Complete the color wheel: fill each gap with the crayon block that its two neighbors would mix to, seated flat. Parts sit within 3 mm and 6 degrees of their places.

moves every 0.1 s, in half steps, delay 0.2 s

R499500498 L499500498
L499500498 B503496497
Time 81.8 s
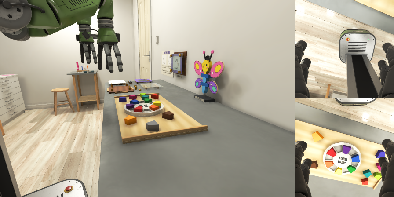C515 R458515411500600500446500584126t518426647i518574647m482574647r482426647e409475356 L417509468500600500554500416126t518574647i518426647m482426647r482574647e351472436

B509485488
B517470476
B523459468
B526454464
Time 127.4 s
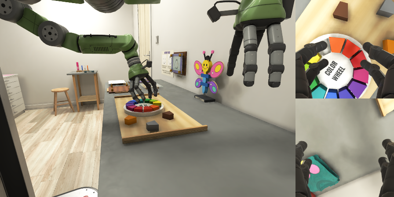C515 R551515332500600500529500596126t518426647i518574647m482574647r482426647e476469333 L495548412533590472434501425061t518539647i518461647m482461646r482539646e398480425

L453516408497492500500
L467522438
L481522467498498501500
L493512488
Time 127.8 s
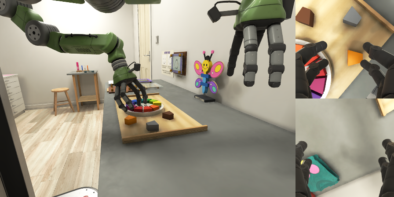C515 R551515332500600500529500596126t518426647i518574647m482574647r482426647e476469333 L484550390535590474441500420062t518539647i518461647m482461646r482539646e388480424

hold
hold
hold
L498514501499498498500t500494500i500506500m500506500r500494500
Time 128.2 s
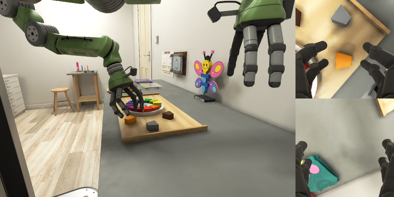C515 R551515332500600500529500596126t518426647i518574647m482574647r482426647e476469333 L482553386535590474441500419062t518539647i518461647m482461646r482539646e388481424

L498528501t500489500i500511500m500511500r500489500
L498532501t500488500i500512500m500512500r500488500
L500522500t500488500i500512500m500512500r500488500
L498514501t500497499i500504499m500504499r500496499
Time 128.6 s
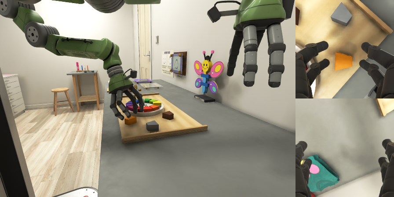C515 R551515332500600500529500596126t518426647i518574647m482574647r482426647e476469333 L482556386536590474442500418053t518534647i518465647m482465647r482535646e388482424

Lt500493498i500511497m500510497r500490497
Lt500488497i500517495m500517495r500483495
Lt500486496i500520494m500520494r500480494
Li500514495
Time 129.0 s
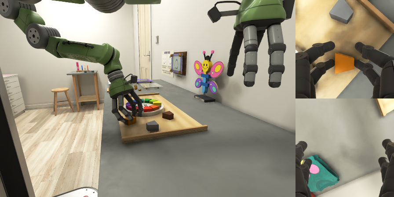C515 R551515332500600500529500596126t518426647i518574647m482574647r482426647e476469333 L482559386536590474442500419032t518524646i518476646m482475646r482525646e388483424

Lt500507503i500490504m500502501r500498501
L498494501
L498476501m500503501r500497501
L502454506502504499500
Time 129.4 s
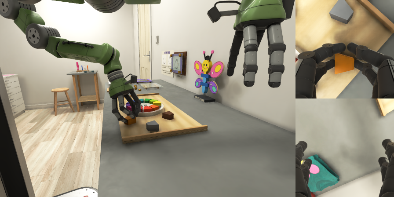C515 R551515332500600500529500596126t518426647i518574647m482574647r482426647e476469333 L482559386536590474442500418004t518512643i518492641m482476646r482524646e388483424

L517442523503528498500m500505500r500495500
L534444542505556496500t500501500m500506499
L550462562505572494500r500494499
L560484575505578494500m500507499
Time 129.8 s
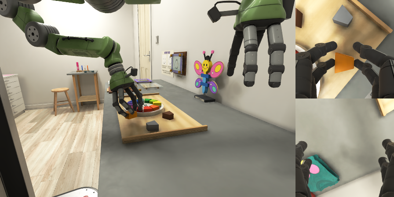C515 R551515332500600500529500596126t518426647i518574647m482574647r482426647e476469333 L484552388535590472436501423027t518521647i518479646m482475648r482525648e388481424

L565496582504580492500m500507498r500493498
L563498583503580490500
L560502582503578490500m500508498r500492498
L557502577503574490500m500508497r500492497
